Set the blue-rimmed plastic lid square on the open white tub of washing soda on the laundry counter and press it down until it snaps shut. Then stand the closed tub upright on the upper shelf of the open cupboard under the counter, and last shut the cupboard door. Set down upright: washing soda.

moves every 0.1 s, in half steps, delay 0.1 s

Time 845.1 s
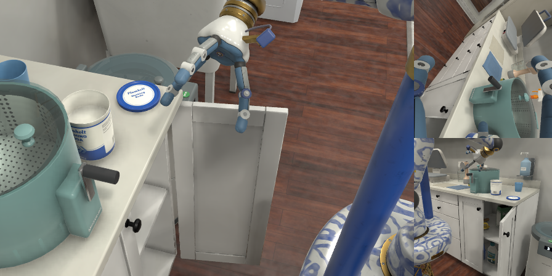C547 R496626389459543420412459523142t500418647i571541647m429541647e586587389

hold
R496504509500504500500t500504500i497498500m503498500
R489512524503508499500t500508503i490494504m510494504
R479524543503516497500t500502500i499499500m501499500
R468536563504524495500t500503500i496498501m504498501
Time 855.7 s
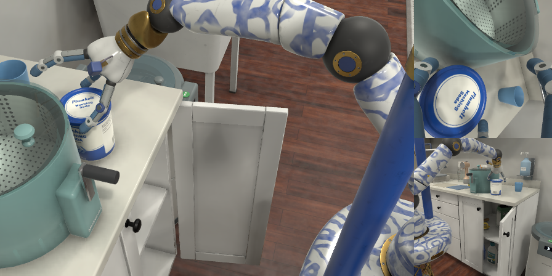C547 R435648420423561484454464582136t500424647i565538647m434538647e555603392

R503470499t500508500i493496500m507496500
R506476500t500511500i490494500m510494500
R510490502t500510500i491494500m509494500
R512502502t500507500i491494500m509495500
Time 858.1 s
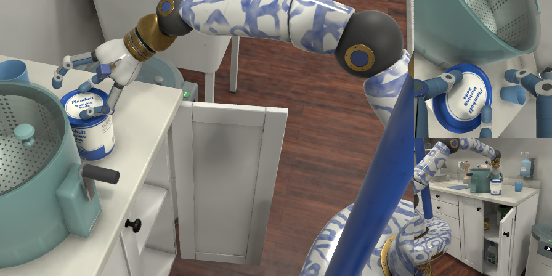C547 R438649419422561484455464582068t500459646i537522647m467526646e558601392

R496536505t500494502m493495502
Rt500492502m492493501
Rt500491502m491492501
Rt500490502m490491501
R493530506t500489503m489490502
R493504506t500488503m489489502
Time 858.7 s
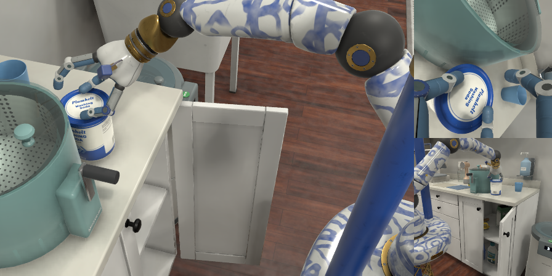C547 R439650418422560483455465582067t500461646i537522647m467528646e558601392

R493476506t500488502m488489501
R497462503t500490501m487490500
R506460500t500497500i502501500m488494500
R512472502t500498499i507504500m496507500
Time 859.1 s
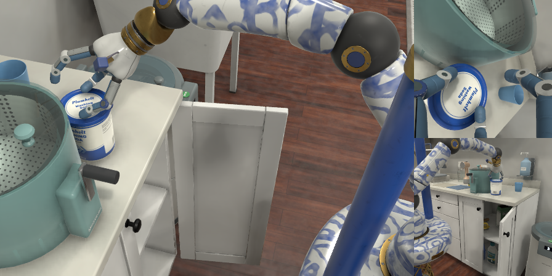C547 R439644419423562484454464582079t500449648i537522647m454515647e558600391

R516482504t500494499i512506500m496512500
R514490503t500489499i515508500m493515500
R512496502t500485499i515509499m488512499
R506500500t500484499i515509499m486511499
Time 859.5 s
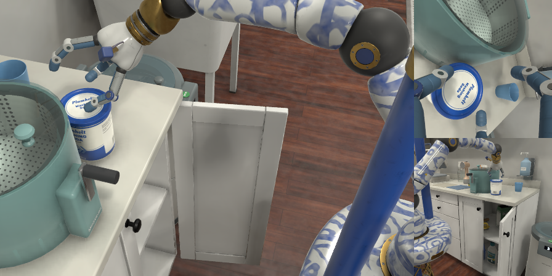C547 R441641420423561484455464582101t500441647i551529647m449528647e560598391

Rt500483500i516509500m485509500
Rt500490501m489507500
Rt500494500i506503500
Rt500496500
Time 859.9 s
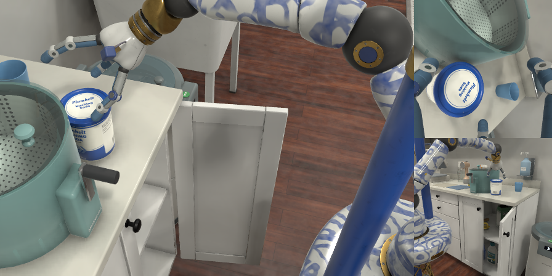C547 R442641420423561484454464582141t500422647i568539647m432540647e561598390

Rt500498500
R500502500
R503514499502502501500t500501500
R505530498501506503500
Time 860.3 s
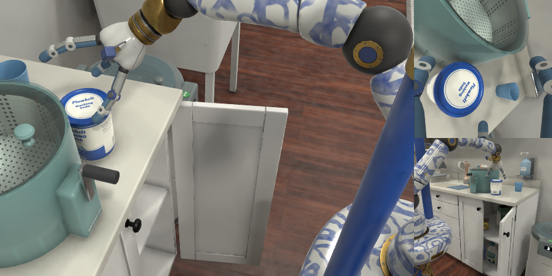C547 R442642420423561484455464582142t500420647i569540647m431540647e561598390

R508548497503508503500
R507560498505510504500e507490492
R494552498505510504500
R482534496504508501500
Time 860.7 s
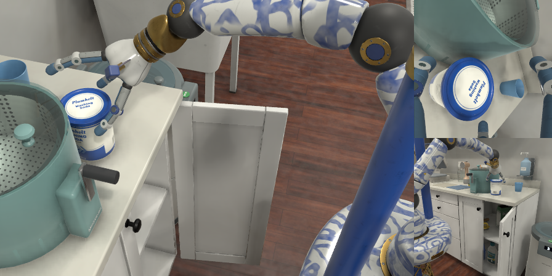C547 R442653420420559491461460583142t500420647i569540647m431540647e562597389

R474520496502504501500
R472506496
R482500497
hold
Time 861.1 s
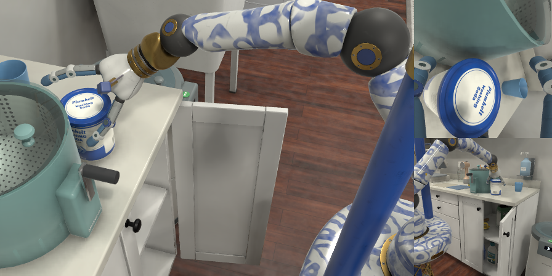C547 R437655419420559493463460584142t500420647i569540647m431540647e558599389

hold
Rt500502500i498499500m502499500
R500500500t500508500i493496500m507496500
Rt500511500i490494500m510494500
Rt500510500i491495500m509494500
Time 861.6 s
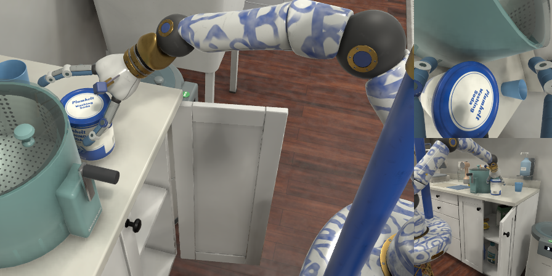C547 R437655419420559493463460584132t500426647i564537647m436537647e558599389

Rt500507499i491495499m509495499
Rt500505500i491495500m509495500
Rt500505500i490494500m510494500
Rt500506500i489494500m499500500
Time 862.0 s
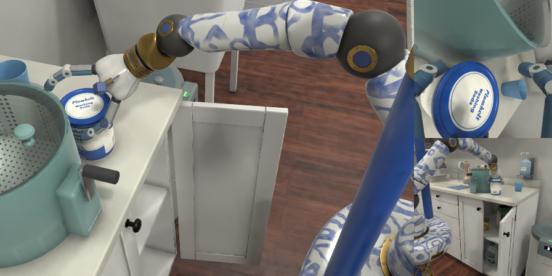C547 R437655419420559493463460584108t500436647i552530647m446531647e558599389

Rt500499500i499500500m501500500
Rt500504501i493496500m512493500
Rt500512501i484491498m524486499
Rt500520500i476486496m529483497
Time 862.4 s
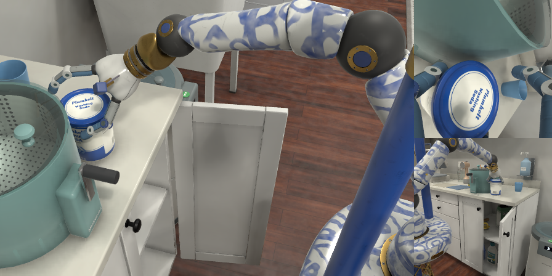C547 R437655419420559493463460584100t500436647i544525647m449530647e558599389

Rt500521500m525483497
Rt500529497i484491495m528476493
Rm526473493
Rt500526497i495497498m525471493
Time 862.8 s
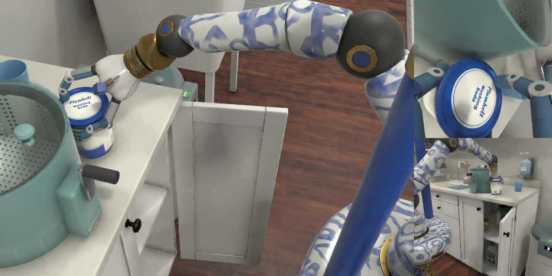C547 R437656419420559493463460584075t500441647i519511641m456536647e558599390

Rt500523498i501500501m522469494
Rt500521498i504502502m519469494
Rt500519499i505503502m517470495
R502494501t500519499i505503502m516472496
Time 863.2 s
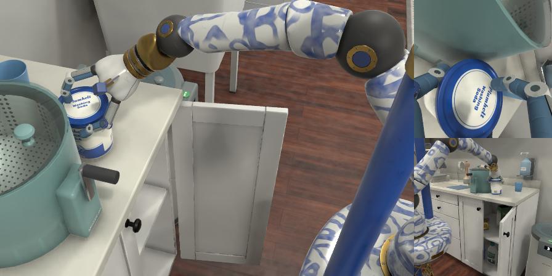C547 R437656419419559493463460584077t500440646i520511642m454533647e558599390

Rm518474496
Ri501501500m520474495
R503496499t500522499i498499499m522473495
Rt500523499m523473494
Ri497498499m524472494
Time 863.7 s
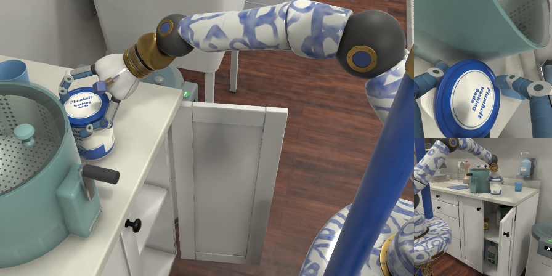C547 R437655419419559493463460584080t500439646i522513643m452531647e558599389

R504488501
R506472502i499500500m523472494
R517460500500504500500i501500500m522473494
R533456497500508500500
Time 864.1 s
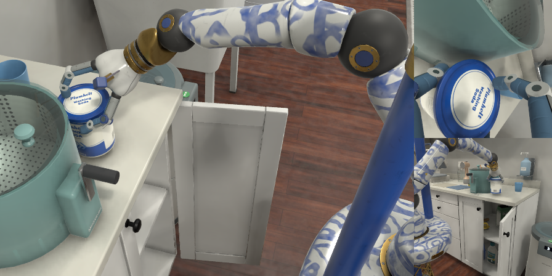C547 R438651419419559494464460584079t500439646i521512642m452531647e560597388

R557464491500516500500t501522499i502501501m521473495
R586480488500526500500
R604492484503532499500
R613498483501534498500
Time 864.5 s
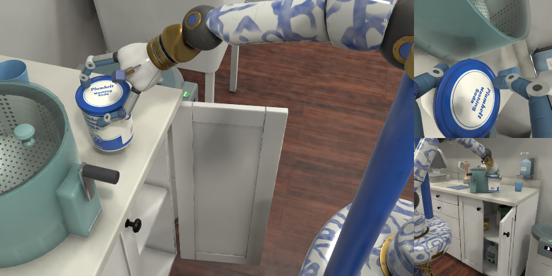C547 R454646418419558507479459589080t500439646i522513643m451531647e574587378

R614498481500534500500m520473496
R616500482500534500500
R604508484501532498500
R586524488501526498500t501522499m521473495
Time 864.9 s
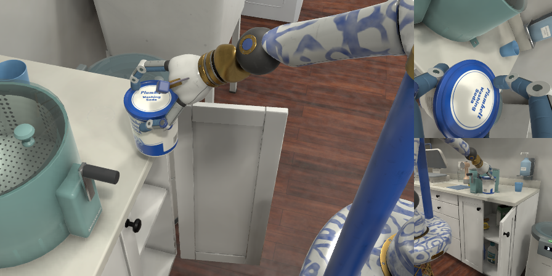C547 R477647414423557527501458591081t500439646i522513643m450531647e592580365

R571536493498522499500t501522499i499500499m522473494
R555558497498518499500
R536584496501512498500
R520604499
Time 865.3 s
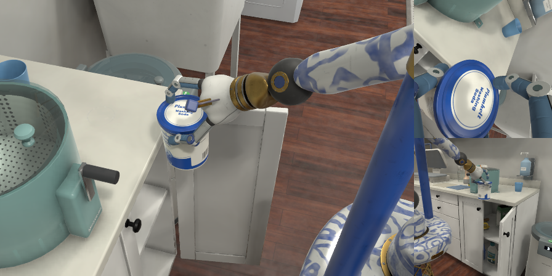C547 R488658413427557537513458590080t500439646i521513642m449530646e596579362

R511612500
R504610500e427520541
R501610498
R501612496
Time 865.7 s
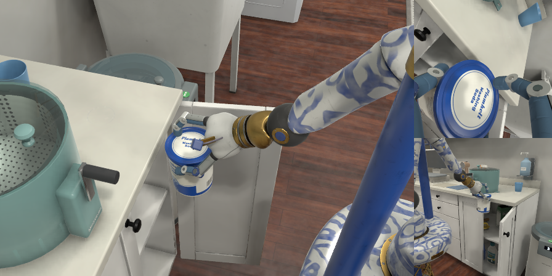C547 R489683413427557537513459590080t500439646i521513642m449530646e581583370

R504610500
R504610501
R500608506
R496608511e409580553
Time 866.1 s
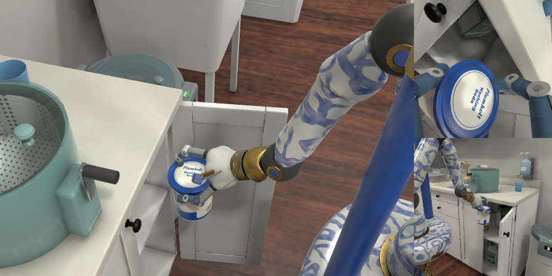C547 R489706414427557537513459590080t500439646i521513642m449530646e562594383

R492608516500500500500e413588550
R488608519e421596549
R484604526499500502500e435600548
R473600532
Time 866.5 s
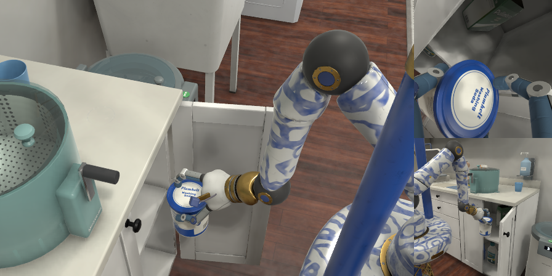C547 R486729418426557537513459590080t500439646i521513642m449530646e545614393

R456590537
R437574542
R420554547502500501500
R411534550
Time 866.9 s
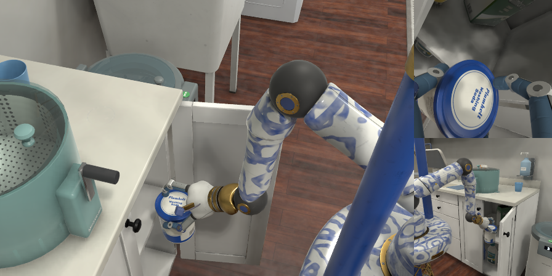C547 R473746427426556537514458590080t500439646i521513642m449530646e537632400

R403520549e480550501
R405510548e481544495
R412506541
R423504533
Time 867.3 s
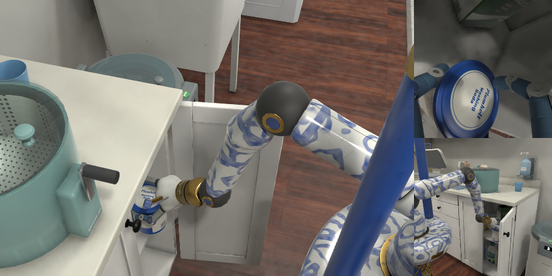C547 R454751436426556537514458590080t500439646i521513642m449530646e533643400

R434504527
R446502518
R456500515
R466496511
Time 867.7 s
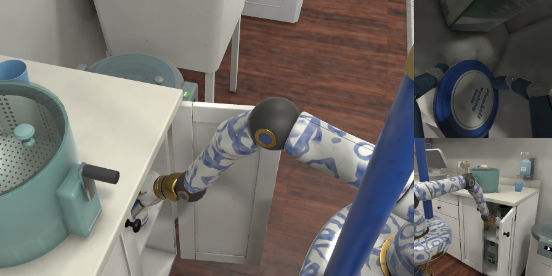C547 R442753441426556537514458590080t500439646i521513642m449530646e531651399

R483496504
hold
hold
hold
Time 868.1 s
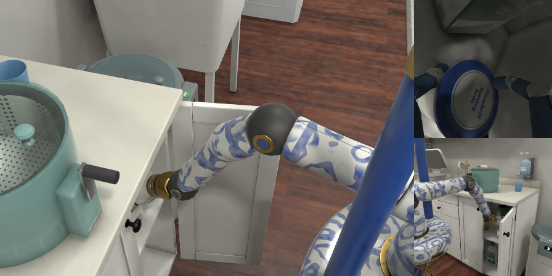C547 R440753441426556537514458590080t500439646i521513642m449530646e530653399

hold
R500496500
hold
R500498500
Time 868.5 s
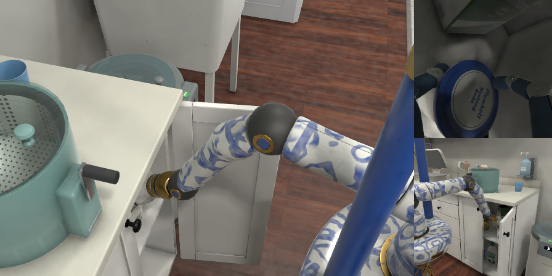C547 R440753441426556537514458590080t500439646i521513642m449530646e531653399

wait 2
R501496498
R501498498
R501504498
R502508501
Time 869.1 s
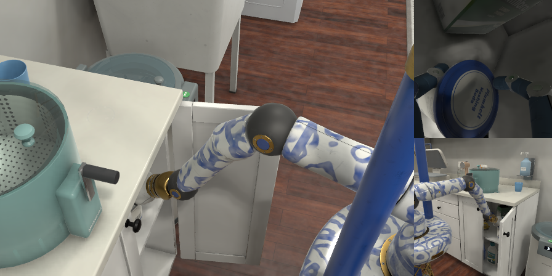C547 R440754441426556537514458590080t500439646i521513642m449530646e530653399

R502508501
R500506500
R501506498
R501508498
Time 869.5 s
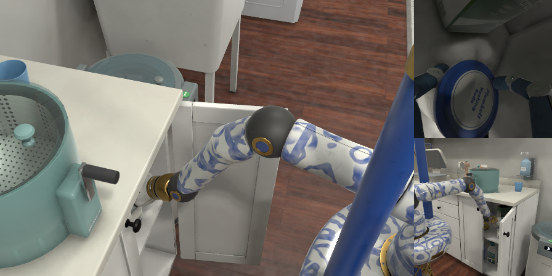C547 R440756441426556537514458590080t500439646i521513642m449530646e530655399

R503510499
R500498500
R501496498
hold
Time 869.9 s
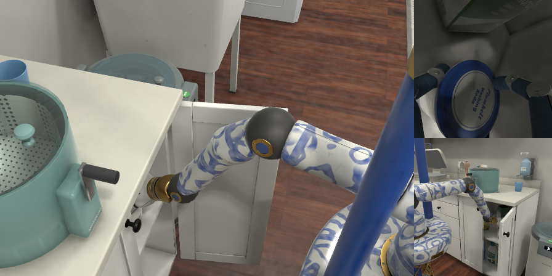C547 R440756441426556537514458590080t500440646i521513642m450531646e530655399

hold
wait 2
R502500501t501519500m520477497
R500504500t500508500m509491500
R500504500t500499500m499500500
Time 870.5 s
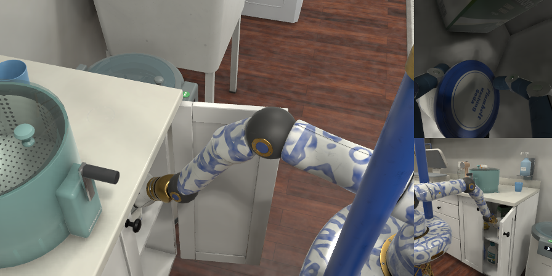C547 R440756441426556537514458590081t500440646i521513642m449532646e530656399

Ri501501500m499500500
Rt500497500i502501500m499499500
Rt500497500i503502500m498499500
Rt500495500i505503501m496500501
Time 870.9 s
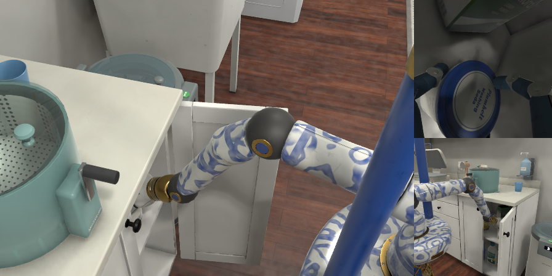C547 R440756441426556537513458590086t500436646i523514642m447534646e530656399

Rt500493500i517510503m490502500
Rt500488500i527515504m487505500
Rt500487500i531518503m486507500
Rt500491501i526515501m490505500
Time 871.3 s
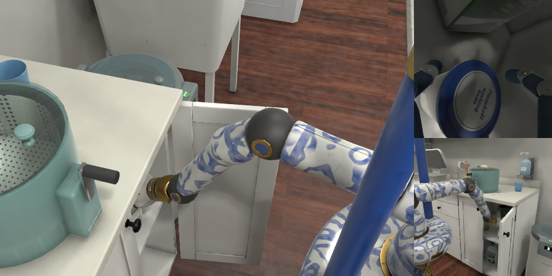C547 R440756441426556537514458590123t500424646i548528647m434539646e530656399

Ri518510500
Rt500499500m500500501
Rt500501499i504502499m502499500
Rt500503499m503498500
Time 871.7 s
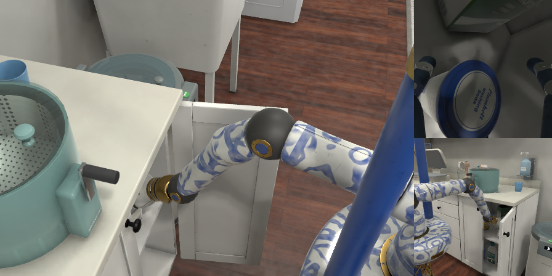C547 R440756441426556537514458590142t500420647i566538647m430541647e530656399

R503500499t500502500m503498500
R513496494m502499500
R526490486
R545484476
